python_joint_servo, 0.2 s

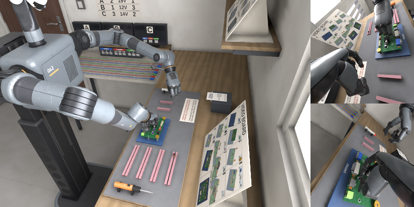R joints 90 30 -124 99 25 -7 67, 459 94 846, 1 -1 -100, 21 98 -1, 0, tips 16 34 107, 25 54 108, 6 45 65, -14 42 57. L joints 20 74 -31 105 95 -51 -37, 535 311 914, 0 0 -100, -55 83 0, 16, tips 17 -23 108, 26 -69 109, 6 -44 75, -13 -40 66. Torso joints 712. Base. Camera 752 -691 1653, -24 75 -61, 96 26 -6
right.servo_j([1.576, 0.525, -2.165, 1.726, 0.438, -0.119, 1.167])
right.gripper.move(0.000)
right.move_thumb(0.016, 0.034, 0.107)
right.move_index(0.025, 0.054, 0.108)
right.move_middle(0.006, 0.045, 0.065)
right.move_ring(-0.014, 0.042, 0.057)
left.servo_j([0.347, 1.299, -0.545, 1.831, 1.662, -0.888, -0.644])
left.gripper.move(0.016)
left.move_thumb(0.017, -0.023, 0.108)
left.move_index(0.026, -0.069, 0.109)
left.move_middle(0.006, -0.044, 0.075)
left.move_ring(-0.013, -0.040, 0.066)
torso.move(0.712)
base.move(0.000, 0.000, 0.000)

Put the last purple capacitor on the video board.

right.servo_j([1.583, 0.530, -2.168, 1.735, 0.443, -0.121, 1.167])
right.move_thumb(0.019, 0.048, 0.101)
right.move_index(0.024, 0.042, 0.102)
right.move_middle(0.006, 0.045, 0.064)
right.move_ring(-0.014, 0.043, 0.057)
left.servo_j([0.344, 1.303, -0.542, 1.835, 1.664, -0.888, -0.644])
left.move_thumb(0.017, -0.024, 0.107)
left.move_middle(0.006, -0.044, 0.074)
